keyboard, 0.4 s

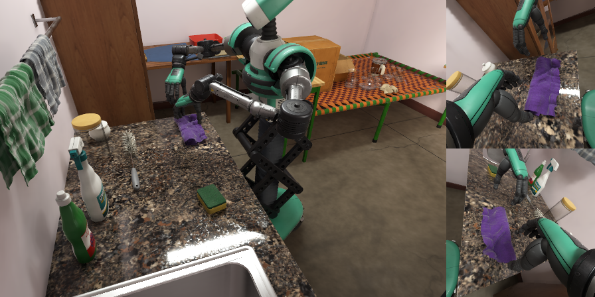R -199 562 1214, 9 99 -11, -29 -8 -95, 76, tips 15 1 125, 21 92 125, 4 92 125, -13 92 122, -27 93 108. L -138 563 1034, 1 99 13, 82 7 -57, 76, tips 15 -1 124, 21 -92 125, 4 -92 125, -13 -93 122, -27 -91 109. Base. Camera 826, -1 57 82, 100 1 0

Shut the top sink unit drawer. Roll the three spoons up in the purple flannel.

R> a2 f7 s7 k1 e13 l7 x1 L> a7 f8 w8 i5 q13 l4
